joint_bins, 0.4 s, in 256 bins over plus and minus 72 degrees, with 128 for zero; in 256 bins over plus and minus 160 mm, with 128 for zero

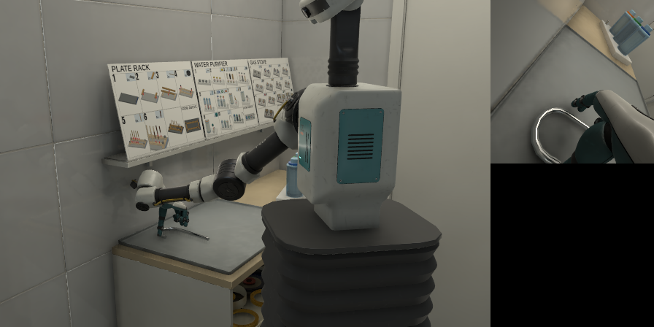R joints 33 32 40 -8 -93 115, 370 -631 32, 0 -2 -100, -72 -69 2, 96, tips 15 -12 123, 24 105 124, 7 106 125, -10 40 66, -22 39 59. Torso joints 425. Base. Camera 359 978 654, -15 -96 -24, -99 16 0

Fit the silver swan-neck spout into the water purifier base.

131 126 117 126 136 130 255 128 128 128 128 128 128 128 128 128 128 128 128 128 128 128 128 128 128 128
